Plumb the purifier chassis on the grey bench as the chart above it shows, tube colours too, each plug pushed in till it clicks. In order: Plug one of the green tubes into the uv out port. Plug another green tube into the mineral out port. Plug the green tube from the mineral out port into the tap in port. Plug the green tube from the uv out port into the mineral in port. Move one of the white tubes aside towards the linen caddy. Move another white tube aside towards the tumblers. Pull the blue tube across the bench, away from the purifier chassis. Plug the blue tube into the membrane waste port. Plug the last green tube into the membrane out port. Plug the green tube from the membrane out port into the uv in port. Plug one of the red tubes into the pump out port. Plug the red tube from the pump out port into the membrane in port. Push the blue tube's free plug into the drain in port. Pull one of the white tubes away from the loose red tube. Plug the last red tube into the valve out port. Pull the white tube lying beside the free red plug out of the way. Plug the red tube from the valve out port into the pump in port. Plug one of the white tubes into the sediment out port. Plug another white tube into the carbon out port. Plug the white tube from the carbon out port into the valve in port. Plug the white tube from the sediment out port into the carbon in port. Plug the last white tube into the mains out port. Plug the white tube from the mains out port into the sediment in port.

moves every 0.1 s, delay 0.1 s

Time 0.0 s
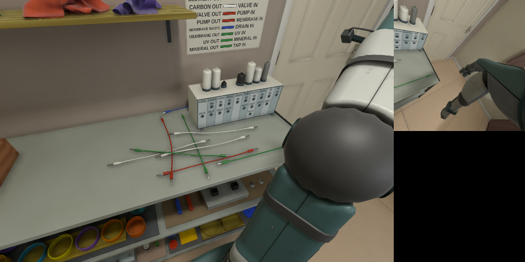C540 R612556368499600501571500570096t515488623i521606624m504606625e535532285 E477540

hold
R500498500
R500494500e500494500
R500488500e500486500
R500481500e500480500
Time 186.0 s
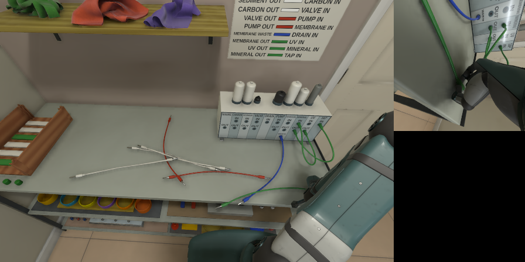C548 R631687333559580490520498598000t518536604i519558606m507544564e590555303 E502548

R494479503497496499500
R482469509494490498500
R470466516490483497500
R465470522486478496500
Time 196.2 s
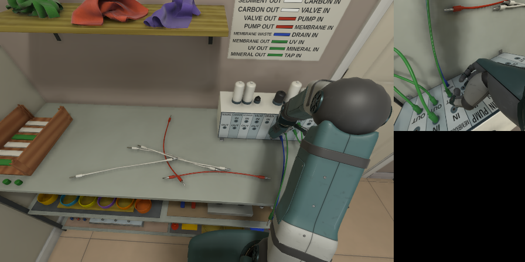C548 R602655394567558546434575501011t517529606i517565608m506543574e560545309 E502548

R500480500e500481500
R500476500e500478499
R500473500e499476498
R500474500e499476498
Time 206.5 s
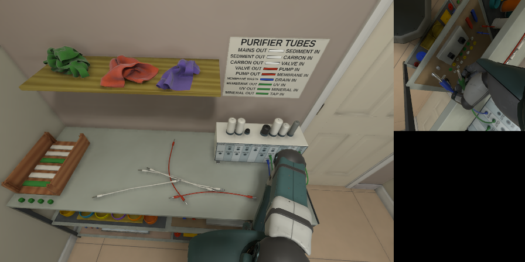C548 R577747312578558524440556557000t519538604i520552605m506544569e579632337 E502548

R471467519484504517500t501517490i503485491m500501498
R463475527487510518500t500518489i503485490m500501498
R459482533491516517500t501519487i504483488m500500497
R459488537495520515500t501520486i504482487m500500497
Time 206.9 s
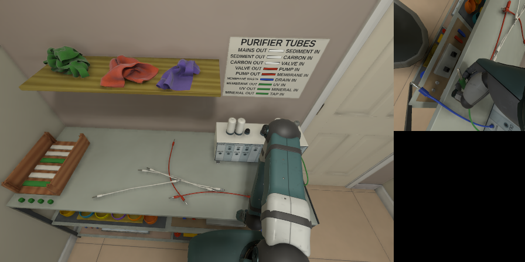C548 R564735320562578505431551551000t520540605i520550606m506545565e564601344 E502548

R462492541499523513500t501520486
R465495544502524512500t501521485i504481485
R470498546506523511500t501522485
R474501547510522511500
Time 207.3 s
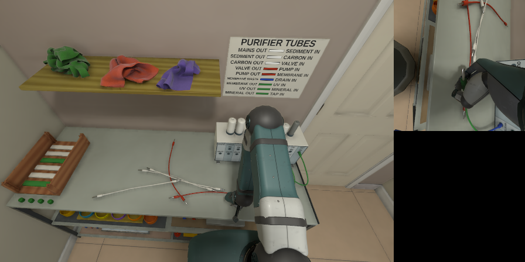C548 R549732337545588487442540572000t520540606i520549607m506545563e547588343 E502548

R479504548512521511500
R484506549513521512500i505480484
R490509548514521512500
R495513545514520512500t500517488i503486489
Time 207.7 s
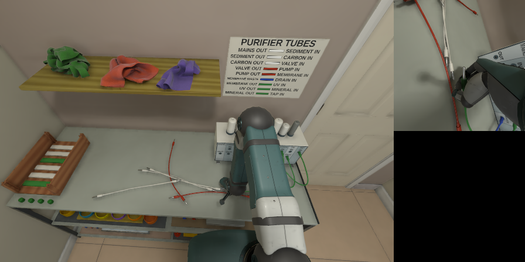C548 R541735357526596492463518591000t520541606i519550607m506545563e541589344 E502548

R499518537512518511500t500515490i503487491m500500501
R501520529509514509500t500516489i503487490m500500502
R502520516506508506500t500517488i503486489
R501518507503504502500t500517489
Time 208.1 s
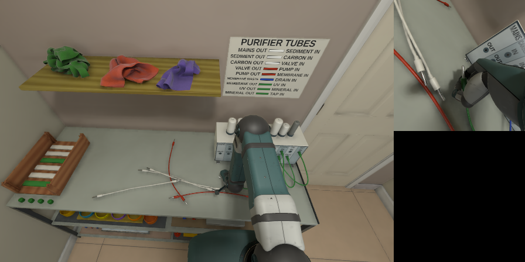C548 R540742372511599502485500599000t520541606i519550607m506545564e542600346 E502548

R501512501t500511492i502492493m500500502
R501504500501500500500t499499497i500504498m500497505
Rt498491501i498512500m500499509
R500500499t498490500i498512501
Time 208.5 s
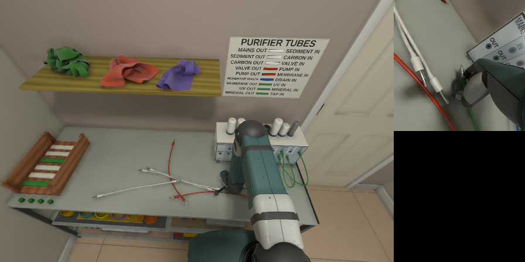C548 R540746373510599503486498599000t519540605i519552607m506543566e542606347 E502548

Rt498491501i498510500m500501507
Rt499496500
Ri500501500m500500502
R500500500500502501500i500499500
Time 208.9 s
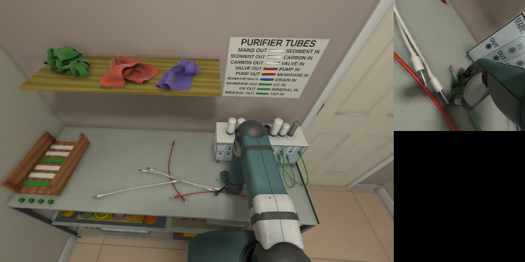C548 R540746373510599504486498599008t518531606i518564608m506544574e542606347 E502548

R502500503501511508500
R505500506503520515500
R507501507505526519500
R507501508506527520500
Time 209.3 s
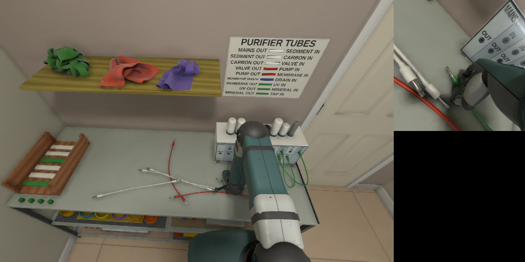C548 R541746374497600506506495600008t517531606i518564608m506544575e544607347 E502548

R507501508506527521500
R507501508506526521500
R506501507505523520500
R505502505504519516500
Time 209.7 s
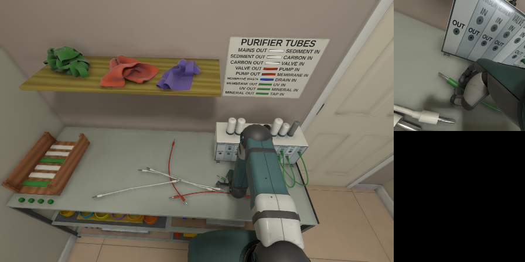C548 R542746378471594520545495589008t517531606i518564608m506544575e547611347 E502548

R503501503503511510500
R502501502t500505500i500495500
R501502501
R500503500i501495500
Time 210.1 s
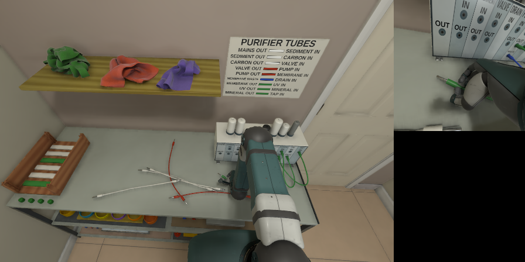C548 R543746380463589527557498582005t518532606i518561608m506544575e549614347 E502548

Ri501495500
R500503499i500495500
Rt499501501i500495500
Rt500505497i501494496m500500498
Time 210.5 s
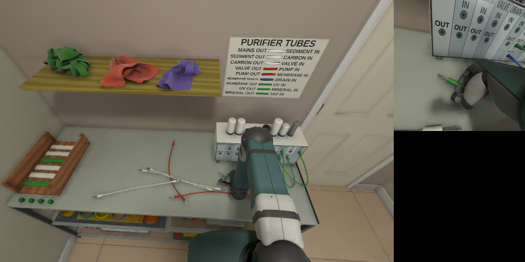C548 R543747380464589528557498582000t518535606i518557608m506544575e549614347 E502548

Rt501514492i503487491m500500497
Rt502520486i504481485m500500497
Rt501515491i503486490
R500500500t500504499i501497499m500500501
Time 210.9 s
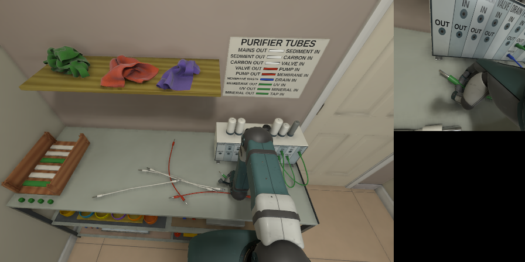C548 R543747380464589527557498582000t519537604i519554606m506544572e549614347 E502548

R500498500t499496502i499503502m500500502
Rt500494503i499505502
R499499500t500493502i499507501
R494500504500499500500t500494502i499505500
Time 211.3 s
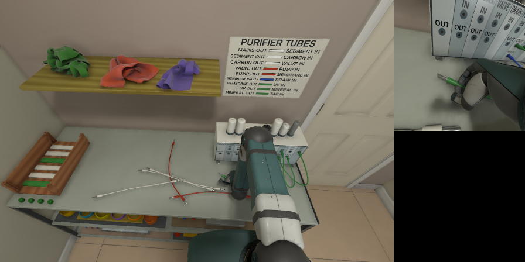C548 R543746380464589527557498582002t519533606i519558608m506544573e549614347 E502548

R490501507500498500500t499504500i500495500m500500501
R492502505500498500500t499505500i500495500
R497503502
Rt500503498i501497497
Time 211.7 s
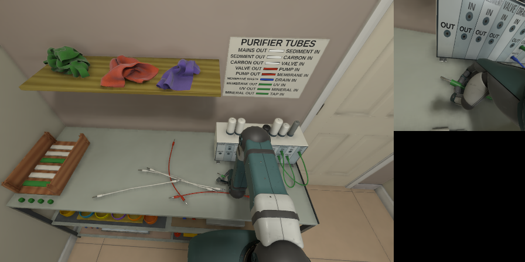C548 R540746382463589526555498583002t518533606i518558608m506543574e547614348 E502548

Rt501511494i503489493m500500497
Rt502519488i504482487
Rt502521487i503480486m500500497
Rt502521488m500500497
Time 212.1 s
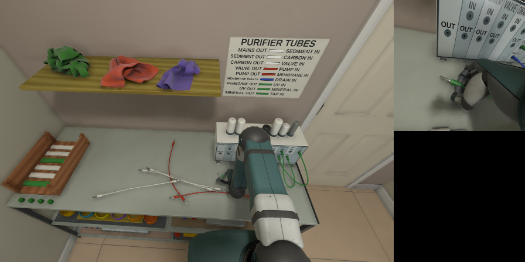C548 R540747382463589526555498583000t519535605i520557607m506543572e547614348 E502548

Rm500500497
Ri504480487m500500497
R501500500m500500497
R501491500
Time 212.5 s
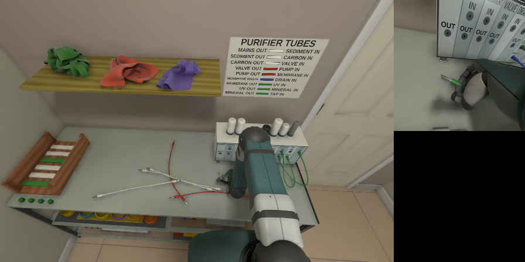C548 R540747382463589526555498583000t518536605i519557607m507544568e547614348 E502548

R504479500499501501500m500500497
R518470501497507503500t502517490i504483489m500500497
R533468501495513505500t501513493i503486492m500500497
R543469501494517507500t501509495i502490494m500500497
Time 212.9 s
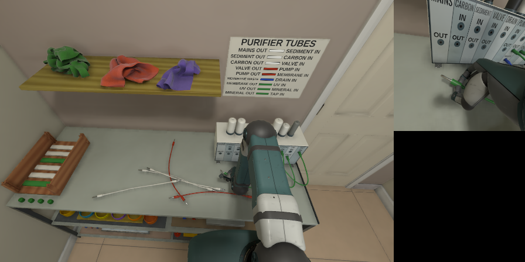C548 R545738382462589526561502579000t518535605i519557607m507544565e549606347 E502548

R547471501493519508500t501511494i503488493m500501498
R549471501493519508500t501514492i503486491
R550471501493519508500t501516491i503485490m500501500
R550471500494519508500t502518489i504483488
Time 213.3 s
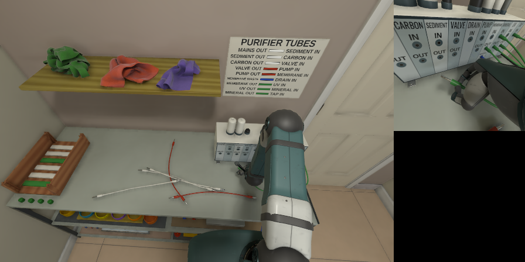C548 R564725382460587529578517560001t518535605i519557607m507544562e561590342 E502548

R550471500494519508500t502520488i504481487
R551472501494519508500t503521487i504480486
R552473501494519508500
R553476501494519508500t502519489i504482488
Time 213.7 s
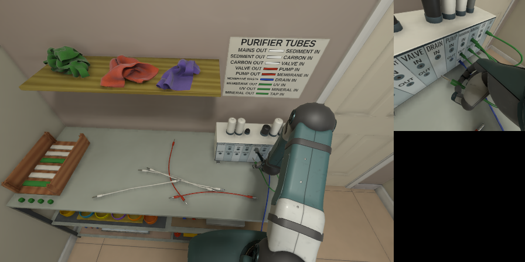C548 R584713383458585533589531534001t518535605i519557607m507545563e571577334 E502548

R553480500494520508500t502521487i504480486
R555486501494520508500
R557491501494520509500t502519489i504482488
R556498500494520508500t503521487i504480486
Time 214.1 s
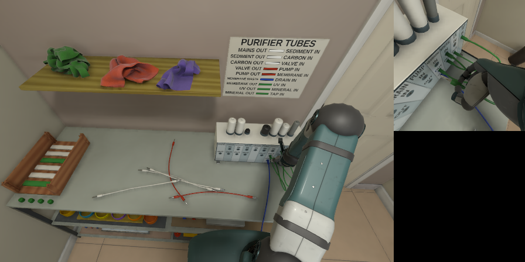C548 R606706384458582538590544504000t518535605i519557607m507545563e580572326 E502548

R554504500495519508500
R545515504496514506500
R533522508498509504500
R521519512
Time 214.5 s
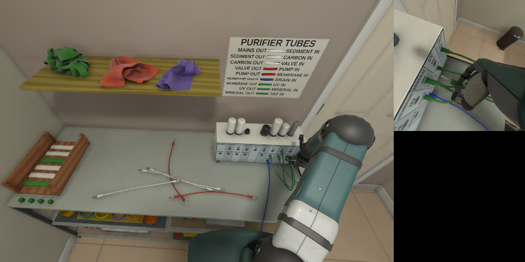C548 R626709386459581542583553480000t518535606i519557607m507545563e589579324 E502548

R513510513500501500500
R507504509t502519488i504481487
R503501504t502517490i503483489
Rt502513493i503487492m500501499
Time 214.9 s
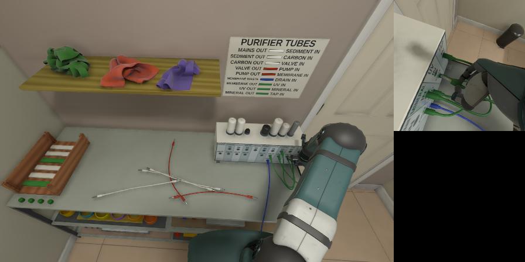C548 R631713390459581543582553478000t518535605i519557608m507545563e593588326 E502548

Rt501509495i502490494
R500500500
hold
hold
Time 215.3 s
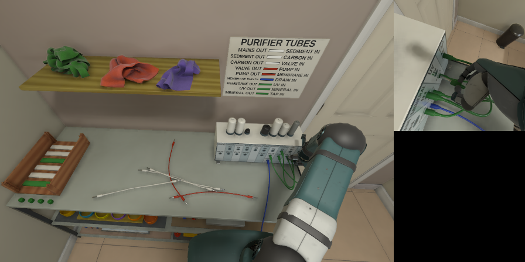C548 R631713390459581543582553478001t518535606i520557608m507546562e593588326 E502548

hold
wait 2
R503499503
R505499506
R504500506
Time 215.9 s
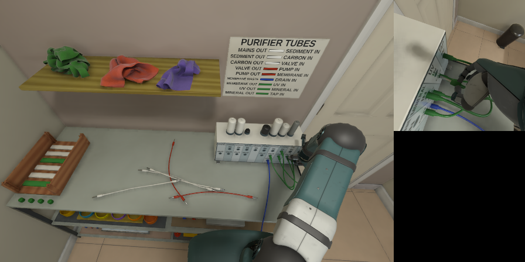C548 R631713391459581543582553478001t518535606i520557608m507546562e593589326 E502548

hold
R500500502
R500500502
R500500503
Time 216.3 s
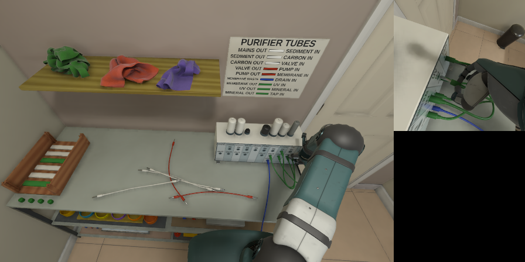C548 R632713392459580543582553478001t518535606i520557608m507546562e593590327 E502548

R501500504
R501500505500499500500
R502500506t501512495i500488494m500499501
Rt502514493i501486492
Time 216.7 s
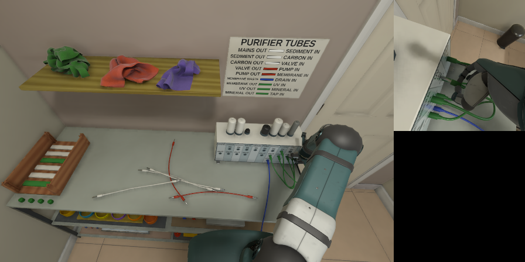C548 R633713393459580543582553479001t517535605i520557608m507546562e593591327 E502548

R501500505t503516492i502484491
Rt504518490i504482488
Rt504520488i504480487
Rt505522486i505479485
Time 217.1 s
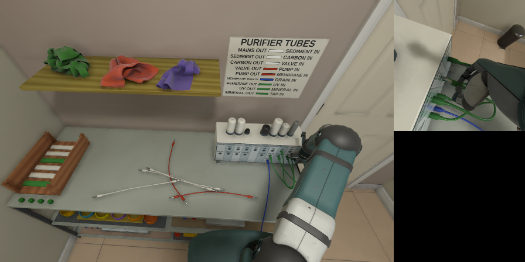C548 R633713394459580543582553479001t516535605i519557608m507545563e593591328 E502548

R501500503
R501501498
R500502493
R499502492
R500501495500500500500t503519489i504482488
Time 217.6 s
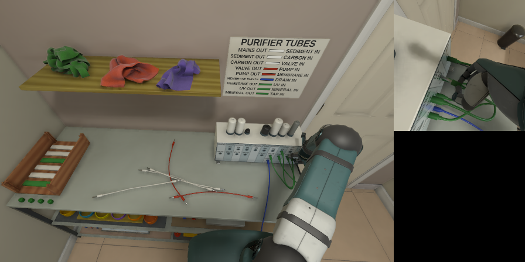C548 R632714392459581543582553479000t517535606i519556608m507545563e593591327 E502548

Rt502515492i503485491m500501498
Rt502511495i502489494
Rm500501499
Rm500500501
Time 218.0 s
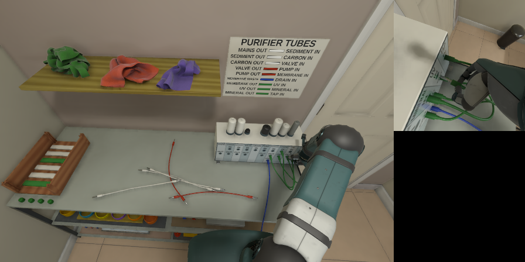C548 R632714391459581543582553479001t517535606i518556608m507546561e593590327 E502548

hold
hold
R500501501
R500502502
R500502502
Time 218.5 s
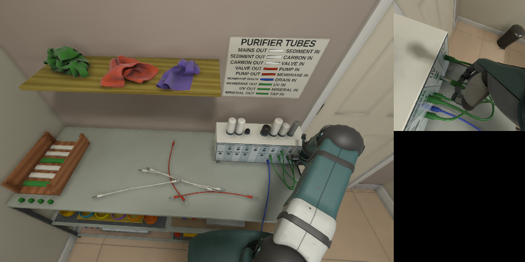C548 R632714392459581543582553479001t517535606i518557608m507546562e593591327 E502548

R500501502
R500500504
R500500506
R501500506500499500500
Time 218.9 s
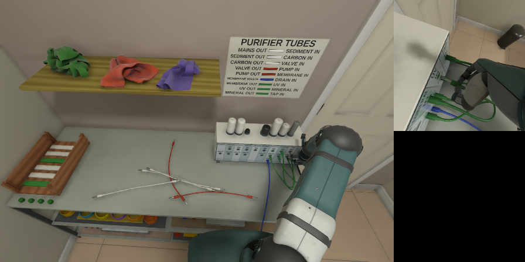C548 R632715393459581543582553479001t517535606i519557608m507546562e593592327 E502548

R501500505
Rt503514493i503487492
Rt503516492i503485491
Rt504518490i504483489
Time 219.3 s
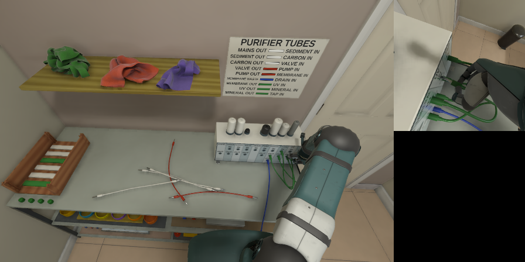C548 R632715394459581542582553479001t516535606i518557608m507546562e593593328 E502548

Rt504520488i504481487
R502500503t504523486i505479485
R501501498
R499503493
R498503492
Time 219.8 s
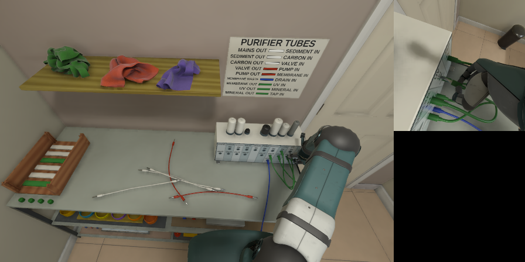C548 R633715394459581543582553480001t516535606i518557608m507546562e593593328 E502548

R499501495500500500500t504519488i504481487
Rt503515492i503485491m500500499
Rt502511494i502488493
Ri502489494
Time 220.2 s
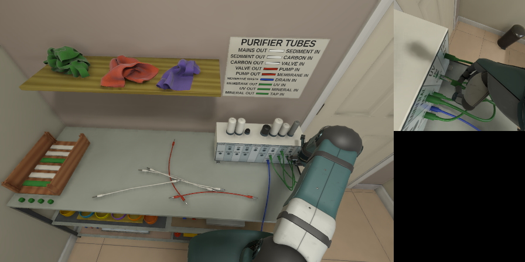C548 R632716391459581543582553479001t517535606i519557608m507546562e593592327 E502548

Rt502511494m500500501
hold
hold
hold
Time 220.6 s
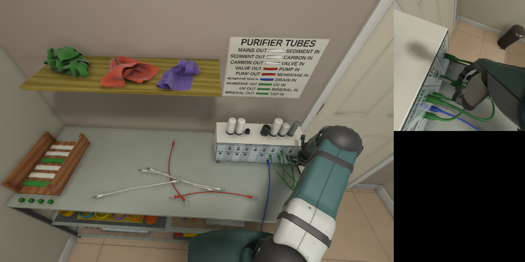C548 R632716391459581542582553479001t516535606i521557608m507546562e593592327 E502548

hold
hold
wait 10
R503500501
R504500502500501500500
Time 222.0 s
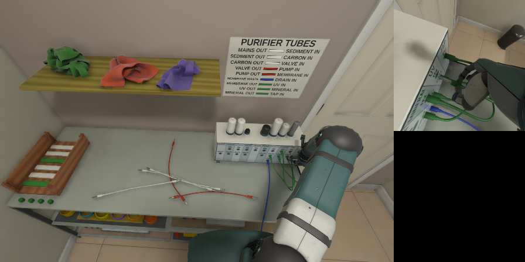C548 R632716391459581542582553479001t516535606i521557608m507546562e593592327 E502548

R504500502
R502500503500500500500t503514493i501486492
R500500504t503516491i501484490
R500501506500499500500t503518489i502483488
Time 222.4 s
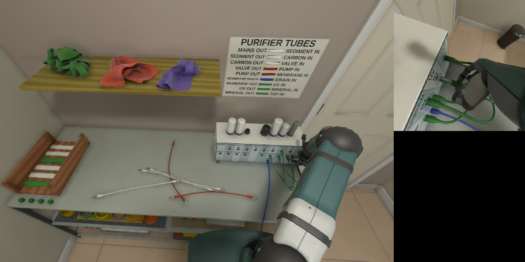C548 R634716392459581543582553479001t516535606i520557608m507546562e594593327 E502548

R501501506t503514492i503486491
R501500505t502513493i502487492
Rt503516491i503485490
Rt504518490i504483489
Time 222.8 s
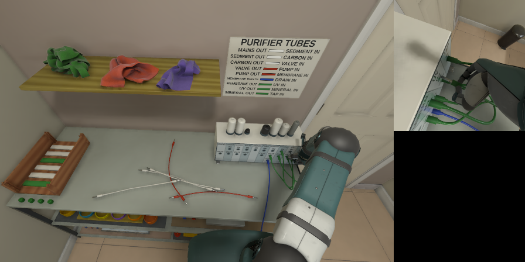C548 R634716394459581542582553479001t516535606i519557608m507546562e594594328 E502548

Rt504520488i504481487
Rt505522486i505479485
Ri505478484
hold
hold
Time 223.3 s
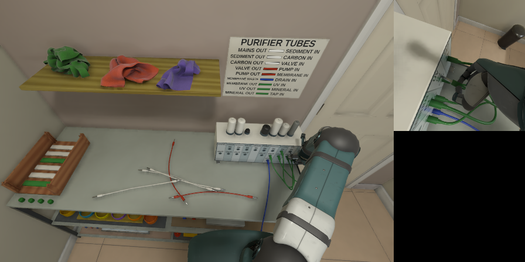C548 R634716394459581543582553479001t516535606i519556608m507546562e594594328 E502548

R501499504
R501499503499500501500
R499496499495502505500
R497494494491505509500
R497495493492505508500
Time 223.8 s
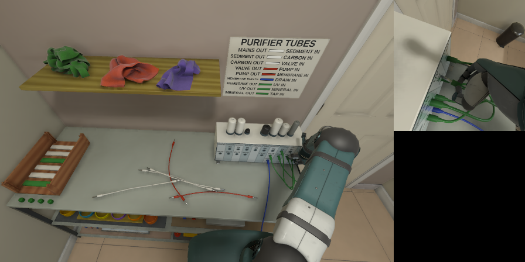C548 R633715393456581540579555475001t517535606i519556608m507546562e594594328 E502548

R499497495495502504500t503520488i504481487
Rt502516491i503484490
Rt502512494i502488493m500500499
R500501501500500500500t502511495i502489494
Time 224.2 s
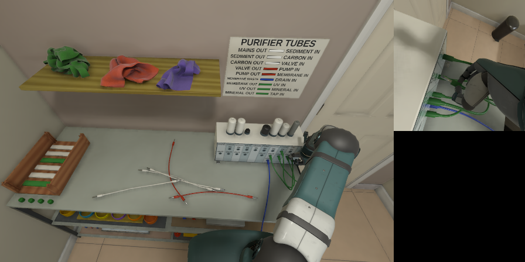C548 R632714391453581536575558469001t517535606i519556608m507546562e594595328 E502548

R500500500
Rt502513493i499488492m500500501
Rt502512494i500489493
R500500500
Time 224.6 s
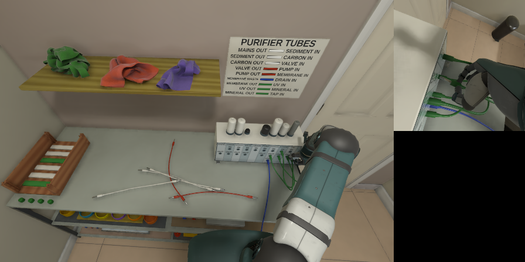C548 R632714391453581536575558469001t516535606i521556609m507546562e594595328 E502548

hold
hold
hold
hold
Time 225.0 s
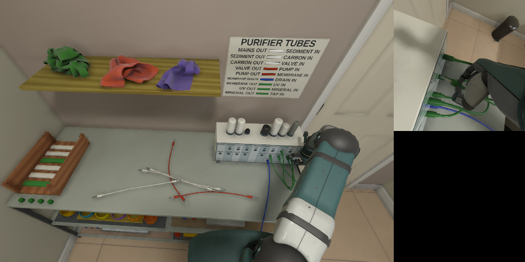C548 R632714391453581536575558469001t516535606i519556608m507546563e594595328 E502548

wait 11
R498499502
R497499503
R498499503
R500500503
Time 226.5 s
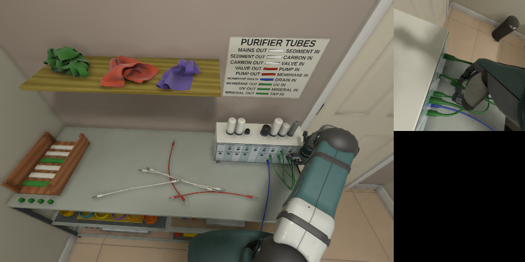C548 R632714392453581536575558469001t516535606i519557608m507546563e593595328 E502548

R501500504500499500500
R501500505
R501500505
R502500505t503513494i503487493
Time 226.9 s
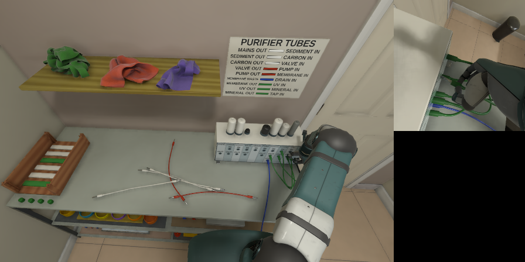C548 R632714393453581536576558469001t516535606i519557608m507546563e593596328 E502548

R502500505t503515492i503485491
Rt504517490i504483489
Rt505519489i504481487
Rt506521487i505480485
